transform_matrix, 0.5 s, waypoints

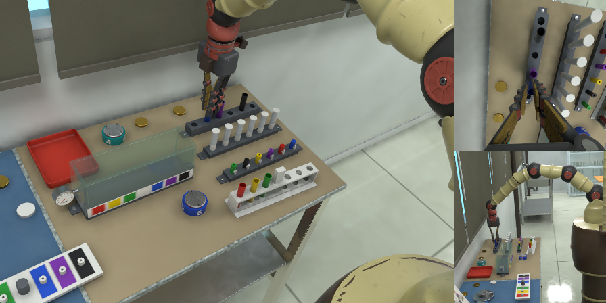R 777 -5 78, -1 0 -100, -93 -36 1, 13. Camera 0 447 782, 59 -41 -69, -43 -89 16
matrix: 0.364 -0.931 -0.006 0.777 -0.931 -0.364 -0.002 -0.005 -0.001 0.006 -1.000 0.078; gripper: 0.013

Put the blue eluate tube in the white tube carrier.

matrix: 0.364 -0.931 -0.006 0.766 -0.931 -0.364 -0.002 -0.009 0.000 0.006 -1.000 0.138; gripper: 0.009
